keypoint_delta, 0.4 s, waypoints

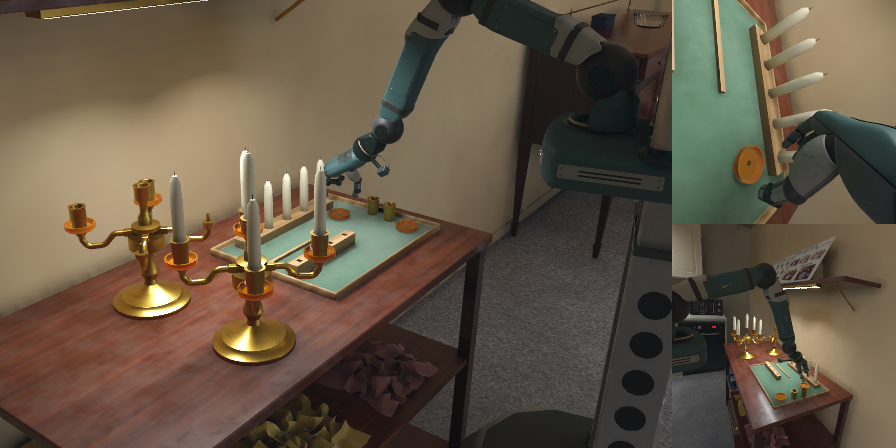R 21 668 1741, 2 91 41, -100 0 4, 41, tips 15 8 124, 15 85 125, 6 44 74. Base. Camera 1503, 1 40 92, 100 -2 0

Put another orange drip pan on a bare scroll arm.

R500553500498500501498500501t500500500i500500500m500500500 B500500500
